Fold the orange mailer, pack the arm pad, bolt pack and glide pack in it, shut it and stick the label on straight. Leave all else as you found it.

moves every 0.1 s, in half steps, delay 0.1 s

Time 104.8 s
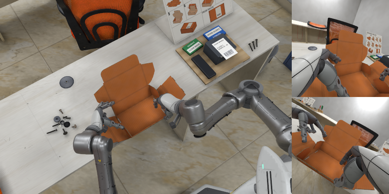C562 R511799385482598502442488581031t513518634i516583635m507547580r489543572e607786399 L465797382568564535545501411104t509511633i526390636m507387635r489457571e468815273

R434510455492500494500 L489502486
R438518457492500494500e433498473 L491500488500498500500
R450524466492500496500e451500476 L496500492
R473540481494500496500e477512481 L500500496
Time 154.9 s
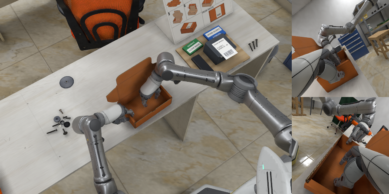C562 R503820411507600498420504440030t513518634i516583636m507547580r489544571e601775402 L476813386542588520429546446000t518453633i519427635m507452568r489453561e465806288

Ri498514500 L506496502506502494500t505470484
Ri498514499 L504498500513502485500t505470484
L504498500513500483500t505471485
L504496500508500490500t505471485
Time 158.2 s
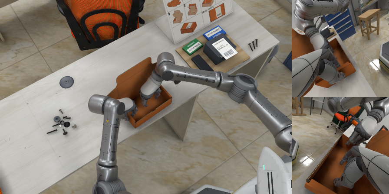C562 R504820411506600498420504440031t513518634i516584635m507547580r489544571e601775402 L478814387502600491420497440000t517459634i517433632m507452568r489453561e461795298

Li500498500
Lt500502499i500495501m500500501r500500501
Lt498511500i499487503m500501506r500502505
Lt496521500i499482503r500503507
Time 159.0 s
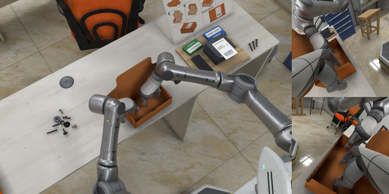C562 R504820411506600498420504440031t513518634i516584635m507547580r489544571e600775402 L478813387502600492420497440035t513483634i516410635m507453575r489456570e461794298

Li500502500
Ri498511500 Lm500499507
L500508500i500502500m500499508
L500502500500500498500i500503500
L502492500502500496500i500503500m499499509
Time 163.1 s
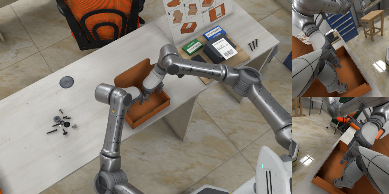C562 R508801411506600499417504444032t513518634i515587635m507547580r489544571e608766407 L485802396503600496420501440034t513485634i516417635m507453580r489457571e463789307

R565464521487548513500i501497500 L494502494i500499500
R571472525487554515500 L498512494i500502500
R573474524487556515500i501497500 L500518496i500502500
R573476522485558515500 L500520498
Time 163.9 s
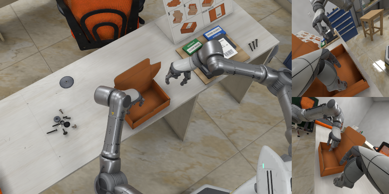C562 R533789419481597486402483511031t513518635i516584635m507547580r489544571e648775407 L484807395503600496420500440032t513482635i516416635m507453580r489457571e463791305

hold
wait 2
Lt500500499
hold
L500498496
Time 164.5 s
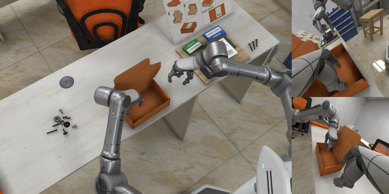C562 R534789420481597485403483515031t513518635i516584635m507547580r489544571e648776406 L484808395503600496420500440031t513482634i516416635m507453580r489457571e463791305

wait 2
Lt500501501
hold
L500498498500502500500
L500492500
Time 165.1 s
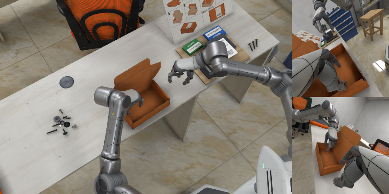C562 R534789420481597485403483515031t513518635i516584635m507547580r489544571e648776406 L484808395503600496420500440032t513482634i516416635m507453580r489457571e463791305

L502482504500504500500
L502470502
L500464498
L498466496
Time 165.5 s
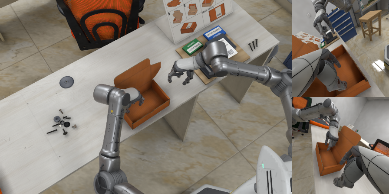C562 R533789420481597485403483515031t513518635i516584635m507547580r489544571e648776406 L484803395503600496419500442032t513482634i516416635m507453580r489457571e462788307

L494476494
L490490490
L487498489
L490502490
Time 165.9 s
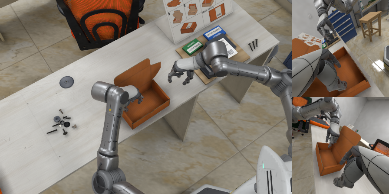C562 R533789420481597485403483514031t513518635i516584635m507547580r489544571e648776406 L482799394503600496419500442032t513482634i516416635m507453580r489457571e461787306

hold
hold
hold
L500506498
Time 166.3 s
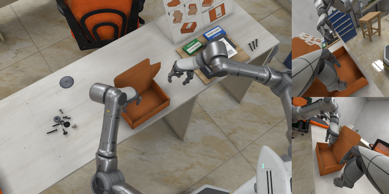C562 R533789420481597485403483515031t513518635i516584635m507547580r489544571e648776406 L481800394503600496419500442032t513482634i516416635m507453580r489457571e461787306

L498514496
L498518496
L500518498
L502516498
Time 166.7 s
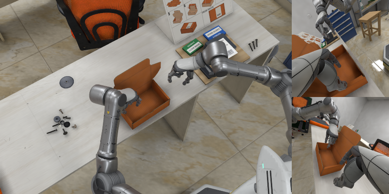C562 R533789420481597485403483515031t513518635i516584635m507547580r489544571e648776406 L481803393503600496419500442032t513483634i516416635m507453580r489457571e461789305

L502518498
L500524498
L500530498t500498500
hold
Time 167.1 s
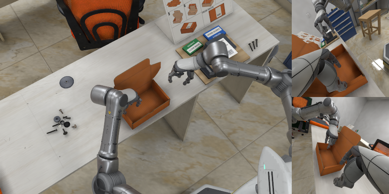C562 R534789419480597485403483514031t513518635i516584635m507547580r489544571e648776406 L481804393501600496419498442033t513484634i516416635m507453580r489457571e461788305

R496502500 L498530496
Lt500497500
hold
Lt500497501
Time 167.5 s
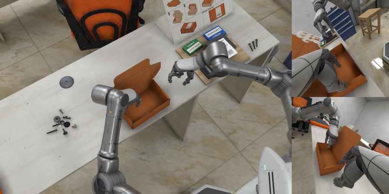C562 R534789419481597485403483514031t513518635i516584635m507547580r489544571e648776406 L481804393499600495419497442032t513483633i516416635m507453580r489457571e461788305

hold
L500526498
L500514498
L500502498
L500492498t500497501
L502486498
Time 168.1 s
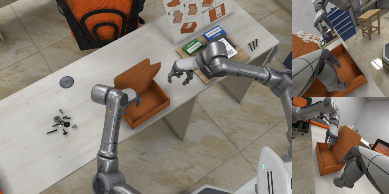C562 R533790420481597485403483515031t513518635i516584635m507547580r489544571e648776406 L480803394501600495419498442031t513482635i516416635m507453580r489457571e461788305

L504486498t500498500e506502506
L506492498t500501499
L504504498t500502499
L500514498
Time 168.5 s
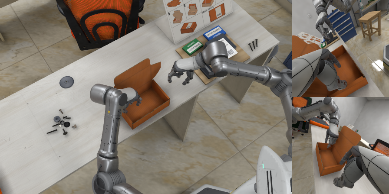C562 R533789420481597485403483515031t513518635i516584635m507547580r489544571e648776406 L481802394503600496419500442030t513481634i516416635m507453580r489457571e462789305

L500518498
L500520498
L500524498
L500530498
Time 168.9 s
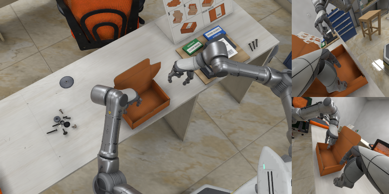C562 R534789419481597485403483514031t513518635i516584635m507547580r489544571e648776406 L481804394501600496419499442032t513482633i516416635m507453580r489457571e462789305

L500534498
L498536498t500499501
Lt500499502
hold
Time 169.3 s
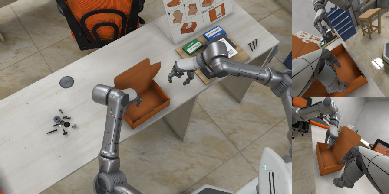C562 R534789419480597485403483514031t513518635i516584635m507547580r489544571e648776406 L481804394499600495419497442032t513482633i516416635m507453580r489457571e462789306

hold
L498526498
L498512496
L496492494
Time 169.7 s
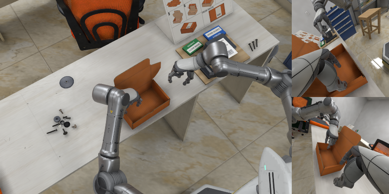C562 R534789420481597485403483515031t513518635i516584635m507547580r489544571e648776406 L481803394500600494419497442031t513481634i516416635m507453580r489457571e462788306

L493468488504500492500
L483446471502492492500
L468442454500480490500t500500499
L454462450495462486500
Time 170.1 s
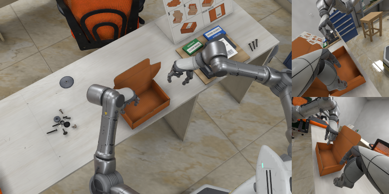C562 R533789420481597485403483514031t513518635i516584635m507547580r489544571e648776406 L477795388505600495423501436031t513481635i516416635m507453580r489457571e458787301

L444480455493448480500
L438488457493442478500
L438490457491440478500
R502498498 L438490455491440480500e489522442
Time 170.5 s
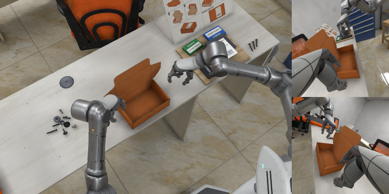C562 R533789420481597485403483515031t513518635i516584635m507547580r489544571e648776406 L465791379523597496457506410031t513482634i516416635m507453580r489457571e453791287

L440488455491440480500e493522444
L440488455491440480500
L442490457491442480500
L454492462493454484500
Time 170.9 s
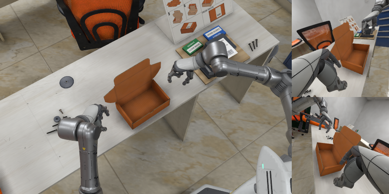C562 R533789419481597485403483514031t513518635i516584635m507547580r489544571e648776406 L452789369538593503502503400031t513482634i516416635m507453580r489457571e452794274

L469494473496468490500
L483496487498482496500
hold
hold
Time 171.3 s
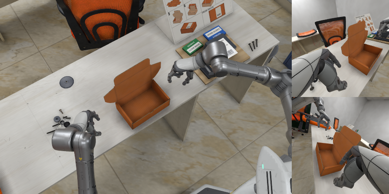C562 R533789420481597485403483515031t513518635i516584635m507547580r489544571e648776406 L447788366541591508518500402031t513482634i516416635m507453580r489457571e451795270

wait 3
L504498498
hold
hold
L502500500
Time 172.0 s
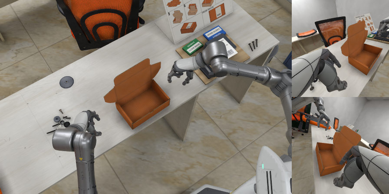C562 R533789419481597485403483514031t513518635i516584635m507547580r489544571e648776406 L447788366541591508518500402031t513482634i516416635m507453580r489457571e451795270

hold
L504498500500502500500t500499500i500502500
L512500507500512504500t501496500i501505500
L525502515502524508500
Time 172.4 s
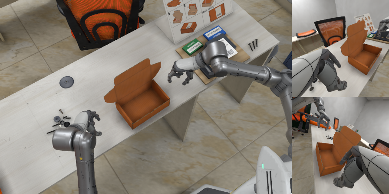C562 R533789419481597485403483514031t513518635i516584635m507547580r489544571e648776406 L448788367541591506514501401029t513480634i516418635m507453580r489457571e451795271

L539506524505538512500t501496500i500505500
L548508532507550516500t501497500i500505500
L552508536507556516500t500497500
L554508535507556516500t501497500i500503500e511486562
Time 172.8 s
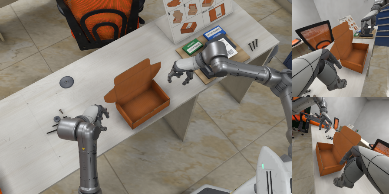C562 R533789420481597485403483515031t513518635i516584635m507547580r489544571e648776406 L457791373531595497479504402022t514476634i517423636m507453580r489457571e452792280

L554508535509556518500t500492498i500509498m500500499r500500499e515486563
L554508533509556518500t500500501i499501500m500501500r500500501
L554510533507556518500t500498500i500503500
L552518532507554516500t500502501i500497501m500500501r500500501
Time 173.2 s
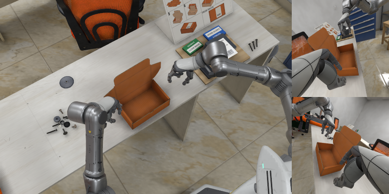C562 R533789420481597485403483514031t513518635i516584635m507547580r489544571e648776406 L468794381516598492439504421017t515473634i516427635m507454580r489457571e455789293

L543534526507546514500i500498500
L533550518505536512500
L521552511502522506500
L510548504502510502500
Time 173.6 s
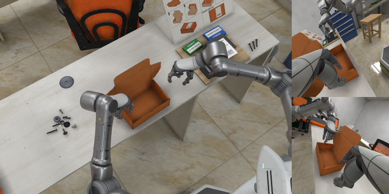C562 R533789420481597485403483514031t513518635i516584635m507547580r489544571e648776406 L475803386506600492420500441018t515473634i517425635m507453581r489457572e458789299

L504542500502504502500
L502536498
L502528498
L500520498
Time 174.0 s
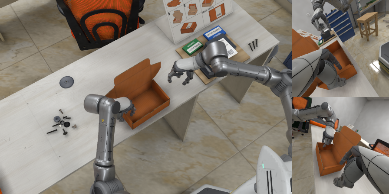C562 R533789420481597485403483515031t513518635i516584635m507547580r489544571e648776406 L475812386505600493418500442018t515473634i517425635m507453581r489457572e460793298

L500510498
hold
Lm500500501
hold
Lt500498500i499501500
Lt501495500i500504500
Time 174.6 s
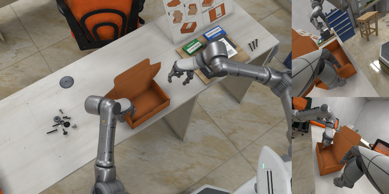C562 R533789420481597485403483515031t513518635i516584635m507547580r489544571e648776406 L476813386505600493418500442018t515473634i516425635m507453579r489457572e460794297

Lt501495500
Lt501495500i500505500
Lt501496500i500504500
Lt501496500i500505500
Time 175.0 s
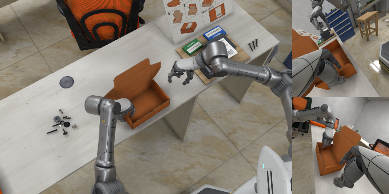C562 R533789420481597485403483515031t513518635i516584635m507547580r489544571e648776406 L476813386505600493418500442009t516467634i517430635m507453579r489457572e460794297

Lt500496500i500505500
Lt500496500i500505500
Lt501496500i501505500
Lt500501500i501505500
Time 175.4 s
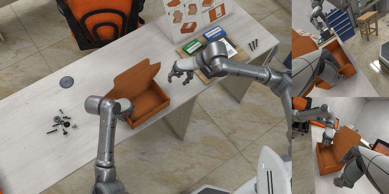C562 R533789420481597485403483514031t513518635i516584635m507547580r489544571e648776406 L475813386505600493418500442003t516463635i517437636m507453579r489457572e460794297

Li501505500
Lt501492498i501506498m500500501r500500499
Lt502477492i503520491m500500498r500500497
Lt504465485i506531483m500500497
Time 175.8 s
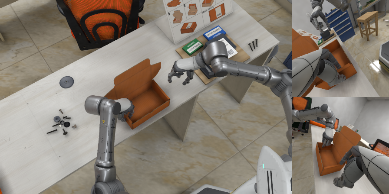C562 R533789420481597485403483515031t513518635i516584635m507547580r489544571e648776406 L476813386505600493418500442000t516463634i517440635m507453578r489457570e460794297

Lt504462482i507534481m500500497r500500497
Lt505464482i507532482m500500497r500500497
Lt504465482m500500497r500500497
Lt504465483m500500497r500500497
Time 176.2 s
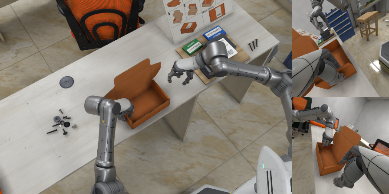C562 R533789420481597485403483514031t513518635i516584635m507547580r489544571e648776406 L475813386505600493419500442000t517460634i518441635m507452574r489457566e460794297

Lt504466483m500500497r500499497
Lt504466483m500500497r500499497
Lt504465483m500500497r500499497
Lt504465483m500500497
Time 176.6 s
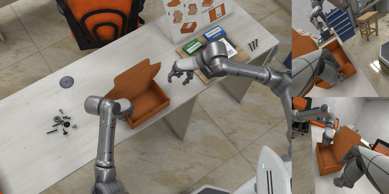C562 R533789420481597485403483514031t513518635i516584635m507547580r489544571e648776406 L475813386505600493419500442000t517460634i518441635m507452571r489455563e460794297

L502502498t504465483m500499497r500499498
L502506498t504465483
L500508498t504465483r500498499
L500510498t504465483
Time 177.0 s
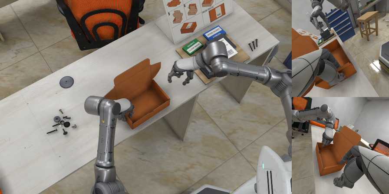C562 R533789419481597485403483514031t513518635i516584635m507547580r489544571e648776406 L475813386505600493419500442000t517460634i518441635m507451568r489454561e460794297

L502514498t504466483
L502516498t504465483
L500518498t504465483
L500520498t504465483
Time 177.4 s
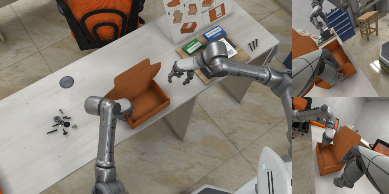C562 R534789419481597485403483514031t513518635i516584635m507547580r489544571e648776406 L475813386505600494419500442000t517460634i518441635m507451568r489453560e460794297

Lt504465483
Lt504465483
Lt504465483
Lt504465483
Lt504468485i506529484
Lt503475489i505523489
